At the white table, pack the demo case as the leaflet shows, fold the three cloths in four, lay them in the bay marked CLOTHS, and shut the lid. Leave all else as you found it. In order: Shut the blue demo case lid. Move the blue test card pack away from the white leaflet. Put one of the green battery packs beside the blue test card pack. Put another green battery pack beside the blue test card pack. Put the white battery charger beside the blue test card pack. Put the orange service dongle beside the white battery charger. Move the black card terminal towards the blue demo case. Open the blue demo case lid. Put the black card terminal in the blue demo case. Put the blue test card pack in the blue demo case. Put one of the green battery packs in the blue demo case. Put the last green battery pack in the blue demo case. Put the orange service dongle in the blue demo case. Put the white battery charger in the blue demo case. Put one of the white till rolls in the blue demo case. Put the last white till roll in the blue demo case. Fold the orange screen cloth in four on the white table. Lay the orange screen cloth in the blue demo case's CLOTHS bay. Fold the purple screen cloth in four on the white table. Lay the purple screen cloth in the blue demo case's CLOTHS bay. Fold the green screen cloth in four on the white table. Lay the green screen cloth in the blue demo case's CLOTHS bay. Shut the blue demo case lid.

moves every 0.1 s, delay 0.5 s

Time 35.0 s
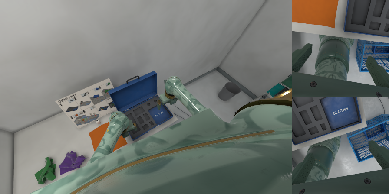C558 R535669336499600500591501541110e573610274 L471679294501600501591499540110e447612227 E475558

hold
E507499
E526495
E553490
E583484
E611478
E634474
E651471
E660469
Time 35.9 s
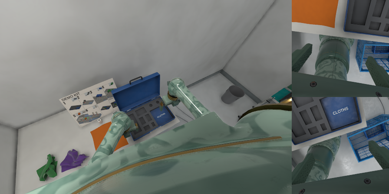C557 R541669333499600500594501535110e575610270 L475680296501600500594499535110e447612230 E479558

E659469
E652470
E636473
E613478
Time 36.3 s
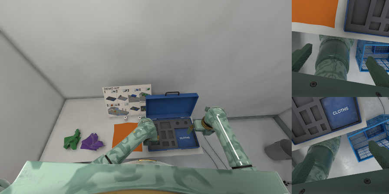C553 R578670308499600500600501495110e584611235 L503681299501600500600499495110e451613249 E502553

E585484
E554490
hold
hold
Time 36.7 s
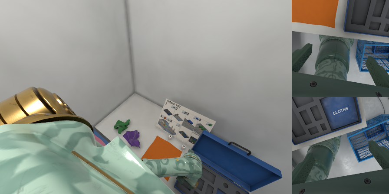C544 R609673229499600501568501426110e563614173 L550684275501600499568499426110e478616277 E547544

hold
hold
hold
hold
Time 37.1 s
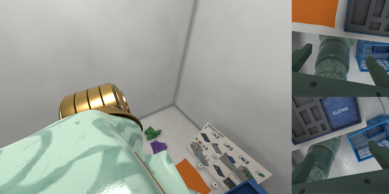C540 R602675189500600501537501407110e540616153 L563686254501600499537499407110e496618280 E568540

hold
E493499
E479498
E458496
E435494
E411492
E389490
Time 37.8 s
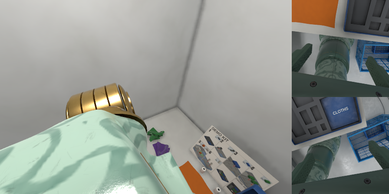C540 R602675187500600501535501406110e538616152 L564686253500600499535499406110e497618280 E569540

E369488
E352486
E339485
E329484
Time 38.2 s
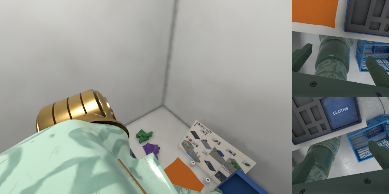C539 R608675208499600501553501415110e552616161 L558686265501600499553499415110e487618279 E557539

E322484
E320483
E323483
E329484
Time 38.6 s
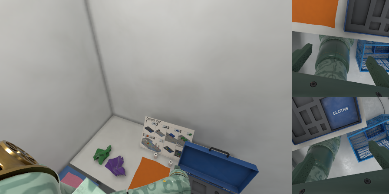C536 R604676261499600500587501451110e577617194 L533687287501600500587499450110e464619266 E529536

E338485
E352487
E368488
E388490
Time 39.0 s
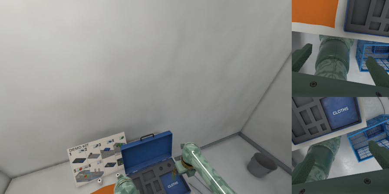C532 R541678328499600500594501535110e576619264 L476689291501600500594499534110e447621225 E479532

E410492
E434494
E459496
hold
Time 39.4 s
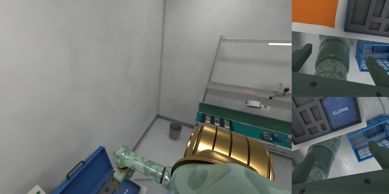C528 R465680331500600499549501587110e533621304 L440691259500600501549499587110e461623191 E439528

hold
hold
hold
hold
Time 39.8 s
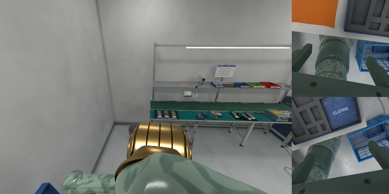C526 R429681310500600499512501599110e501622311 L432691234500600501512499599110e477624179 E417526

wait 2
E506500
E520499
E539497
E561496
E584494
E605493
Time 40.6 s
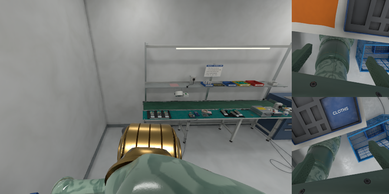C526 R425681306500600499508501600110e497622311 L431691231500600501508499600110e480624178 E414526

E624492
E641491
E655489
E666489
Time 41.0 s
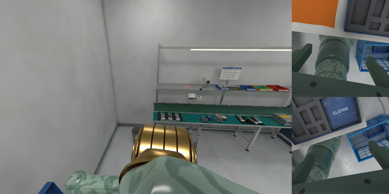C525 R434681314500600499518501598110e506622311 L432692238500600501518499598110e475624180 E420525

E675488
E680488
E681488
E681488
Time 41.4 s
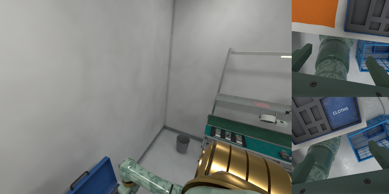C524 R480682334499600499561501580110e543623299 L445692267500600501561499580110e456625196 E447524

E675488
E667489
E655490
E641491
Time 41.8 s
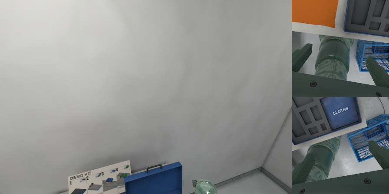C520 R567683313499600500600501509110e583624242 L493694294501600500600499508110e449626238 E495520

E624491
E605493
E584494
E561496
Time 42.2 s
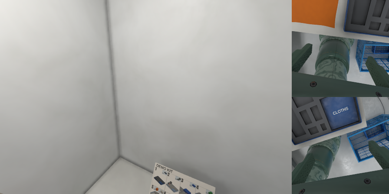C517 R609684240499600501576501435110e570625179 L544695279501600499576499435110e472627271 E540517

E538497
hold
hold
hold
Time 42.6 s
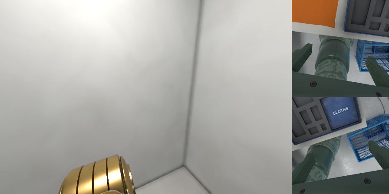C515 R599685178500600501529501404110e533626148 L565696246500600499529499404110e501628278 E573515

hold
hold
hold
hold
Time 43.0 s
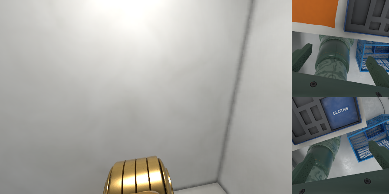C514 R586686158500600501508501400110e515627143 L568696232500600499508499400110e512629277 E585514

E493501
E477503
E454506
E429509
E404512
E382515
E363517
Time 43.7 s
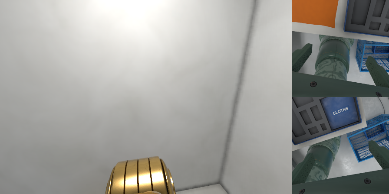C514 R586686158500600501507501400110e515627143 L568696231500600499507499400110e513629277 E586514

E346519
E335521
E327522
E325522
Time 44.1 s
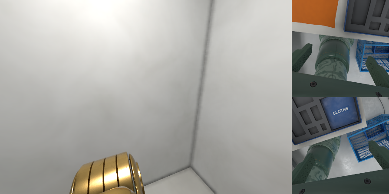C516 R601685183500600501534501406110e537626150 L564696250500600499534499406110e498628278 E570516

E328521
E334521
E345519
E362517
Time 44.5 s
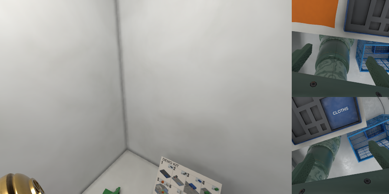C521 R606683253499600500584501445110e575624187 L537694284501600500584499445110e467626267 E533521

E381515
E403512
E429509
E457506
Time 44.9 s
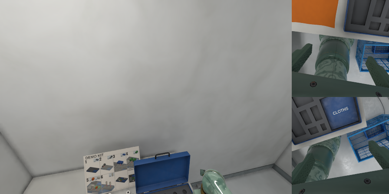C526 R558680319499600500598501518110e581621251 L487691294501600500598499518110e448624233 E489526

hold
hold
hold
hold
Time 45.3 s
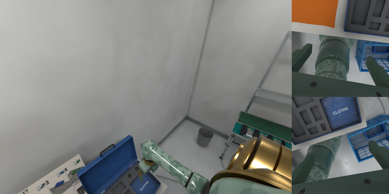C530 R500679336499600499574501568110e556620290 L453690277501600501574499567110e452622205 E457530

hold
hold
hold
Le494500499
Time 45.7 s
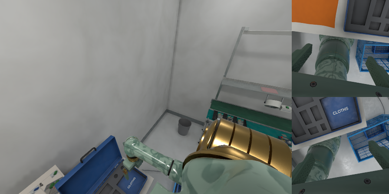C531 R484678335499600499563501578110e546619298 L446689270501600501563499577110e455621198 E449532

Le486499498
Le484499498
hold
L500499500
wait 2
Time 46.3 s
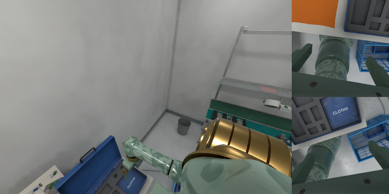C531 R483678335499600499563501578110e545619298 L446689269500600501563499578110e454621198 E448532

hold
hold
B496500500
B486500500
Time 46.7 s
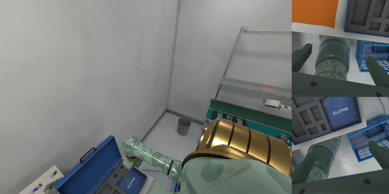C531 R484678335499600499563501578110e546619298 L446689269500600501563499578110e451621198 E448532

B473500500
B461500499
B450500499
B444500500
B440500500
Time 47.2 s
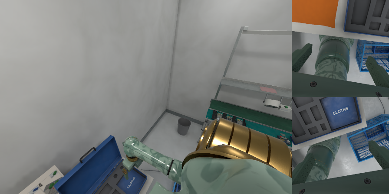C531 R484678335500600499563501578110e546619298 L446689269501600501563499578110e451621197 E448532

B439500499
B442500499
B445500499
B451500500
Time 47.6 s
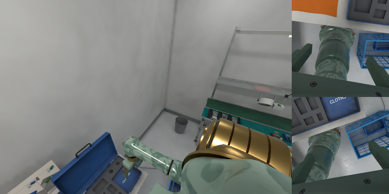C531 R484678335500600499563501578110e546619298 L446689269501600501563499578110e451621197 E449532

B462500500
B473500500
B486500500
B496500498
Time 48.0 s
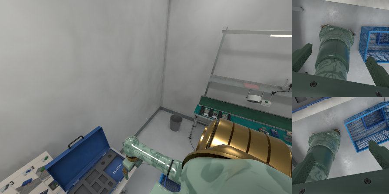C531 R483678335499600499563501578110e545619298 L446689270500600501563499578110e450621198 E448532

B501500495
B501500490
R501499499 B500500484
B500500478
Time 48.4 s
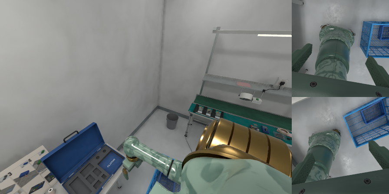C531 R483678336499600500563501578110e544619299 L445689270500600501563499578110e449621199 E448532

B500500473
B500500468
B500500464
B500500459
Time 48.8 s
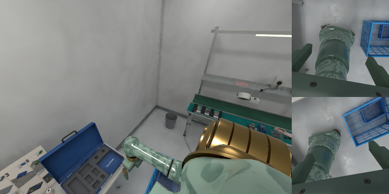C532 R484678335500600499563501578110e546619297 L446689269501600501563499578110e451621197 E448532

B500500453
B500500449
B500500445
B500500441
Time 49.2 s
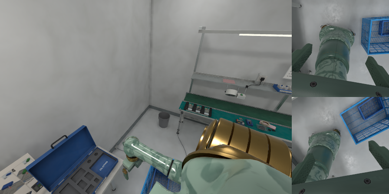C531 R483678335499600499563501578110e545619298 L446689269501600501563499578110e450621198 E448532

B500500437
B500500434
B500500431
B500500429
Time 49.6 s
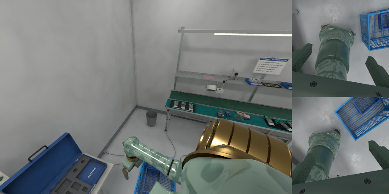C531 R483678335499600499563501578110e545619298 L446689269501600501563499578110e450621198 E448532

B500500425
B500500423
B500500421
B500500419
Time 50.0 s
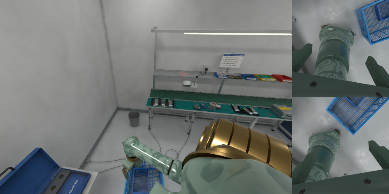C531 R484678335499600499563501578110e548619297 L446689269501600501563499578110e450621199 E448532

B500500417
B500500417
B500500415
B500500417
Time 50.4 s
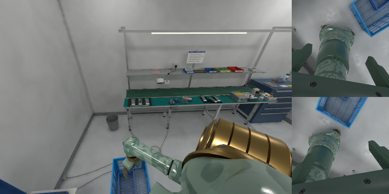C531 R484678335499600499563501578110e546619298 L446689269501600501563499578110e451621198 E448532

B500500416
B500500416
B500500417
B500500419
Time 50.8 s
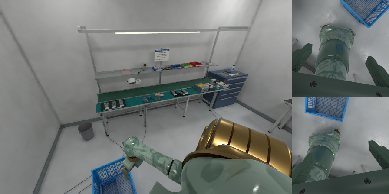C531 R484678335499600499563501578110e546619298 L446689269501600501563499578110e451621198 E448532

B500500421
B500500422
B500500424
B500500428
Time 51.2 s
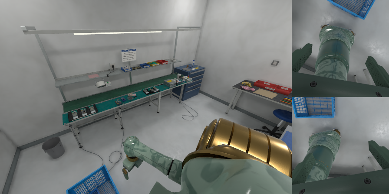C531 R484678335499600499563501578110e548619296 L446689269501600501563499578110e450621199 E448532

B500500430
B500500432
B500500436
B500500440
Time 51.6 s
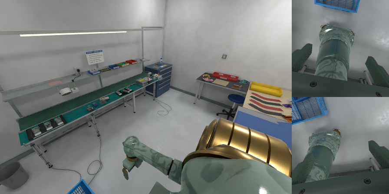C531 R484678335499600499563501578110e546619298 L446689269501600501563499578110e451621198 E448532

B500500444
B500500448
B500500454
B500500458
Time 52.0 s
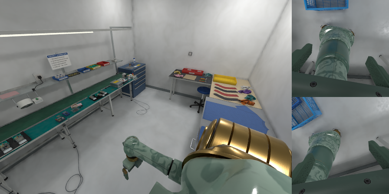C531 R484678335499600499563501578110e546619298 L446689269501600501563499578110e451621198 E448532

B500500462
B500500467
B500500473
B500500478
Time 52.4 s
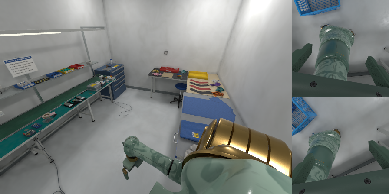C531 R484678335499600499563501578110e545619298 L446689269501600501563499578110e451621198 E448532

B500500482
B500500488
B500500494
hold
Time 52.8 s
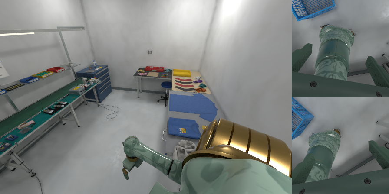C531 R484678335499600499563501578110e546619297 L446689269501600501563499578110e450621198 E448532

hold
hold
E509500
E526500
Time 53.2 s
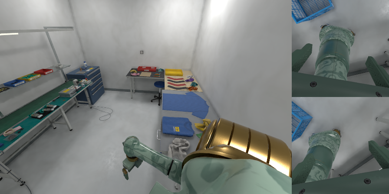C531 R484678335499600499563501578110e546619298 L446689269501600501563499578110e450621198 E448532

E550501
E576501
E601502
E623503
E642503
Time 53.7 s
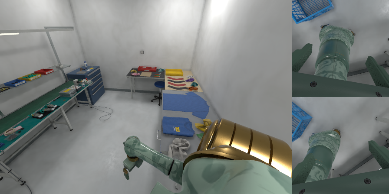C531 R486678336499600499564501577110e547619297 L447689270501600501564499576110e450621199 E450532

E656503
E666503
E673504
E676504
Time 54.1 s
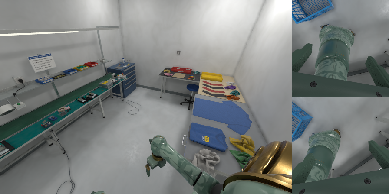C532 R516678335499600499583501556110e564619282 L461689283501600501583499556110e444621213 E465532

E673504
E665503
E651503
E634503
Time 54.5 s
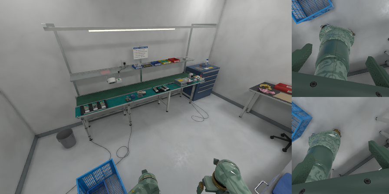C533 R586678295499600500599501484110e584619222 L510688295501600500599499484110e450621255 E509533

E614503
E591502
E566501
E539501
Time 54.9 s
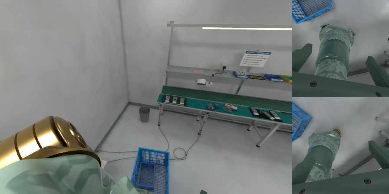C534 R609677217499600501561501421110e558619166 L554688269501600499561499420110e483620282 E552534

hold
hold
hold
hold
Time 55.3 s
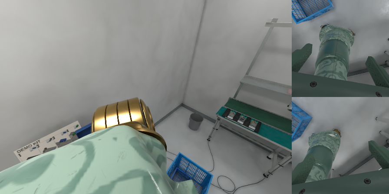C534 R591677167500600501516501401110e522618145 L567688238500600499516499401110e511620283 E580534

hold
hold
E499500
E485504
